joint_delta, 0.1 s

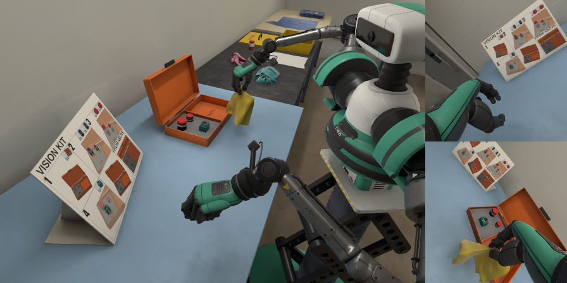R joints 58 129 -65 125 112 -38 -17, 324 -479 1042, 0 -7 -100, 98 19 -2, 0, tips 15 37 125, 24 50 126, 6 50 126, -11 43 56, -22 42 51. L joints 45 60 -40 126 39 -74 55, 501 194 1022, 18 -8 -98, -98 0 -18, 30, tips 15 -24 124, 23 -69 126, 6 -69 125, -10 -40 66, -22 -39 60. Torso joints 296. Base. Camera 530 645 1555, -7 -82 -57, -100 5 6

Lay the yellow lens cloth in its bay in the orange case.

R511528469479509510492500t502520493i498490496m499491495r500500500l500500500 L500500500500500500500501t500500500i500500500m500500500l500499500 B500500500
